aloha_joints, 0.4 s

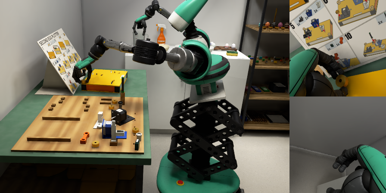R joints 125 89 -74 112 -97 93 -148, 475 -417 1053, 0 0 -100, 98 -20 0, 40, tips 15 19 125, 23 74 126, 6 74 125, -10 40 66, -22 39 60. L joints 133 53 -115 102 70 -73 76, 621 260 908, 0 -1 -100, -91 -42 0, 23, tips 16 -27 124, 24 -65 126, 7 -65 125, -10 -41 60, -22 -40 54. Torso joints 139. Base. Camera 63 1509 1378, 17 -91 -38, -98 -20 3
[2.327, 0.928, -2.001, 1.775, 1.221, -1.281, 1.334, 0.24, 0.016, -0.027, 0.124, 0.024, -0.065, 0.126, 0.007, -0.065, 0.125, -0.010, -0.041, 0.060, -0.022, -0.040, 0.054, 2.190, 1.547, -1.290, 1.949, -1.690, 1.615, -2.587, 0.41, 0.015, 0.019, 0.125, 0.023, 0.074, 0.126, 0.006, 0.074, 0.125, -0.010, 0.040, 0.066, -0.022, 0.039, 0.060, 0.139, 0.000, 0.000, 0.000]

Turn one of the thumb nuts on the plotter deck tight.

[2.323, 0.815, -2.010, 1.709, 1.234, -1.465, 1.625, 0.02, 0.017, -0.045, 0.119, 0.023, -0.055, 0.123, 0.006, -0.057, 0.122, -0.010, -0.040, 0.062, -0.021, -0.040, 0.056, 2.190, 1.546, -1.290, 1.949, -1.690, 1.615, -2.586, 0.42, 0.015, 0.020, 0.125, 0.023, 0.074, 0.126, 0.006, 0.074, 0.125, -0.011, 0.040, 0.066, -0.021, 0.039, 0.060, 0.139, 0.000, 0.000, 0.000]
